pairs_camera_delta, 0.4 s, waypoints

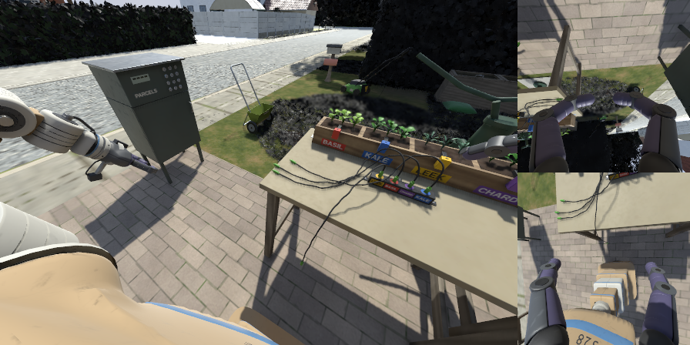R 320 20 191, -4 37 93, 76 61 -21, 126, tips 0 -74 146, 0 74 147. L -359 -20 573, 25 27 93, -84 -42 34, 25, tips 0 21 130, 0 -20 130. Base. Head 29 42. Camera 1361, 0 -74 -67

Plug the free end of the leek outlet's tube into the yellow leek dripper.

R: position x=+2 y=+0 z=+0 rotation rx=+0.0 ry=-0.1 rz=+0.1 | L: position x=+1 y=+0 z=+0 rotation rx=+0.0 ry=-0.1 rz=+0.2 grip=-1 thumb thumb_x=+0 thumb_y=+0 thumb_z=+0 index index_x=+0 index_y=-1 index_z=+1 | base forward=-33 left=+50 turn_left=+3.1
